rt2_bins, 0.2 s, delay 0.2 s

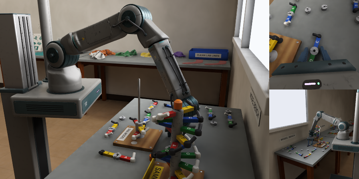R 553 -84 798, -9 64 -76, 99 14 0, 43. Base. Camera 489 -999 1253, -11 95 -28, 99 11 -1

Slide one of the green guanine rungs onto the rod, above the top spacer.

0 128 128 128 128 128 128 255 128 128 128
